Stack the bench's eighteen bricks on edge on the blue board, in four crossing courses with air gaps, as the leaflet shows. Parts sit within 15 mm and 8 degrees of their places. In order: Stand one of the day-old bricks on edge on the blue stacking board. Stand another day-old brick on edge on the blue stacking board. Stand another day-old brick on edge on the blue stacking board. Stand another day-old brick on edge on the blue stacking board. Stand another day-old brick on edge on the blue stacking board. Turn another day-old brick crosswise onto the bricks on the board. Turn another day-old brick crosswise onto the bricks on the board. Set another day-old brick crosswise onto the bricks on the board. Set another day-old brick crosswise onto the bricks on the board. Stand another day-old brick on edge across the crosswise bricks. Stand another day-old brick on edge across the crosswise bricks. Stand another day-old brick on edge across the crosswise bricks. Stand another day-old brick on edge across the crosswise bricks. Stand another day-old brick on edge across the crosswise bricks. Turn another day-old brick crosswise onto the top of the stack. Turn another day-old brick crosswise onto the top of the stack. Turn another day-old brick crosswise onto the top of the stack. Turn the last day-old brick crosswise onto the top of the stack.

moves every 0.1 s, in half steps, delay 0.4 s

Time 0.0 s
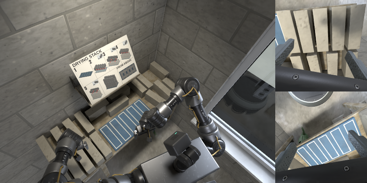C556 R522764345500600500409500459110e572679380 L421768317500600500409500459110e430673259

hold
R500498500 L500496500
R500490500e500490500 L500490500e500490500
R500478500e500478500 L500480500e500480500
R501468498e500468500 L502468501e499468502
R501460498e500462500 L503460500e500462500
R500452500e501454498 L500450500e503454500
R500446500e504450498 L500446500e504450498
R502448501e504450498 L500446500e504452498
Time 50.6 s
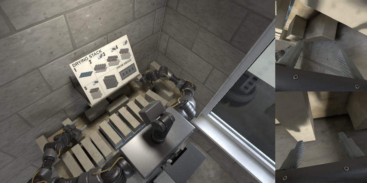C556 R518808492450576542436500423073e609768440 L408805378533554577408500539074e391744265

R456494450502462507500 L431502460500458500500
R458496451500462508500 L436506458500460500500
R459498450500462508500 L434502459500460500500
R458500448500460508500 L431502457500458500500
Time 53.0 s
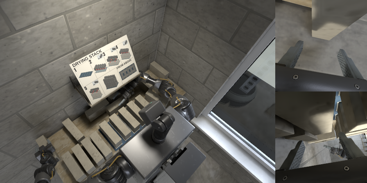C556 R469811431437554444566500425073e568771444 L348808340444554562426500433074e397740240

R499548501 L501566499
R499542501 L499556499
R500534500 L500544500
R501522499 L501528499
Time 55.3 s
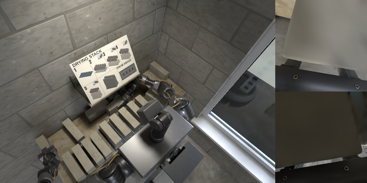C556 R468820431438556445566499425060e567773443 L348821339444557561426500433060e397745242

R581426557e567432528 L553412516507512504500
R577420546500498503500e563426522 L580436521507520504500
R577422537500494503500e556424518 L605454524506526503500
R580440521500486503500e545428516 L615468525504532504500
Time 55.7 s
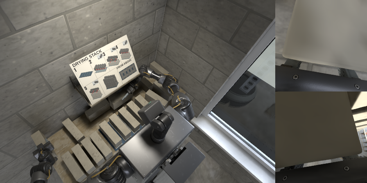C556 R478801440437555444566500425060e577762450 L350796339445557561425500434060e397734236

R582462504500478503500e533434514 L620478528504534501500
R578480476500472503500e532442510 L620480528504538501500
R565486443501468501500e527458503 L619480527504538501500
R551486411501474501500e539484495 L619480524504540504500
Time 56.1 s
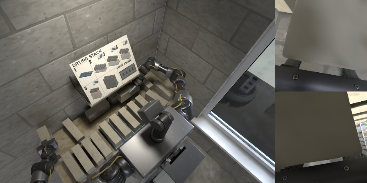C556 R493789450439555443568500427060e589748455 L364786343453556568418500443060e398730233

R536484392499486501500e553508486 L617480522504540501500
R530486387499504501500 L613482518504540501500
R527488387499520501500 L610482519504538501500
R531486394500530503500 L609482520504538501500e489506527
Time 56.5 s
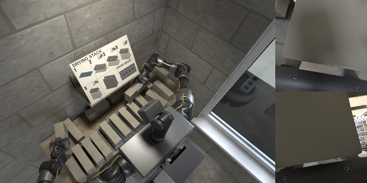C556 R507786446450555433580500440060e595738457 L387786350472556578406500466060e398731233

R543484396499532501500 L607484519503538500500
R549484413499524501500 L608484517503538500500
R553490432497514500500 L610488516501540501500
R546496458499504501500 L610486516503540500500
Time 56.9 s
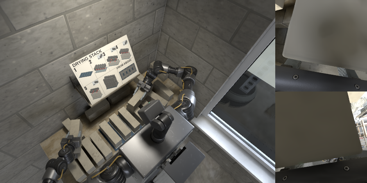C556 R512786427451555432581500442060e609741452 L406785354492555583401500490060e397733236

R534502477 L608488517503540500500
R519506491 L611486517503538500500
R511510494 L614488517503538500500e484516583
R508514494 L617486517503538500500
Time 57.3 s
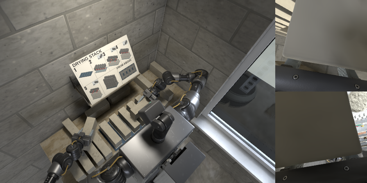C556 R520786407438555444568500426060e627738444 L430785359517555582402500520060e394736245

R507514495 L618488515501538499500
R506510497 L618488515501534499500
R503502500 L615488515503532500500
R503498500 L600490512503526500500
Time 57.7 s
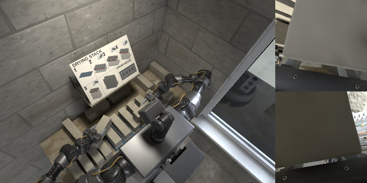C556 R525789404438555444567500426060e630737442 L452784364538555574411500546060e391741260

L578496509501520499500
L553504504501512499500
L530506503501506499500
L514508499
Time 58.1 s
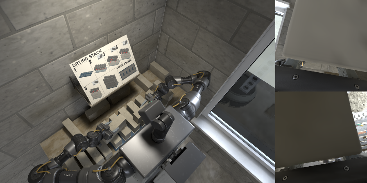C556 R525792404438554443568500426060e630739442 L475784369555555563425500566060e390746283

L507512495
L501516493
L500514494e505512488
L498508496e504508490
